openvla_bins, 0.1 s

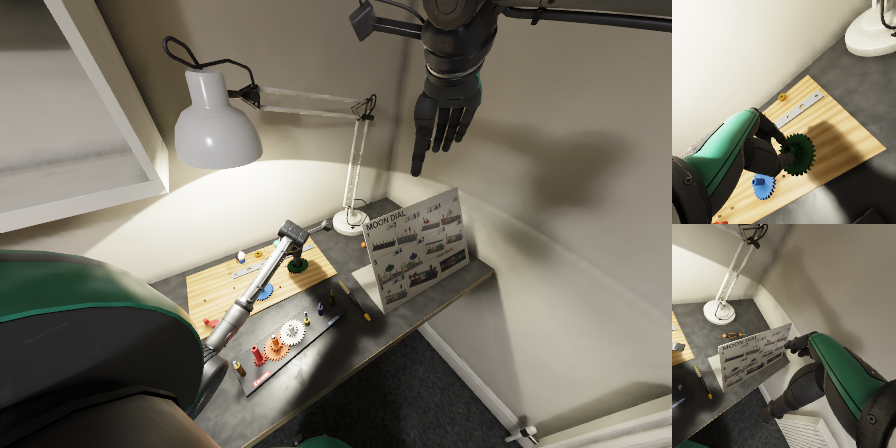R 149 -116 379, 2 78 62, 47 -55 69, 96, tips 15 -12 123, 21 106 124, 4 106 125, -13 107 122, -28 104 102. L -135 119 761, 3 79 61, 47 53 -71, 2, tips 15 -35 125, 16 -58 126, 7 -45 64, -10 -41 57, -22 -41 51. Base. Camera 671, -2 -78 -62

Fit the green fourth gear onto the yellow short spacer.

128 128 128 128 128 128 255 128 128 128 128 128 128 128 128 128 128 128 128 128 128 128 132 130 114 129 130 130 0 128 128 128 128 128 128 128 128 128 128 128 128 128 128 128 128 128 128
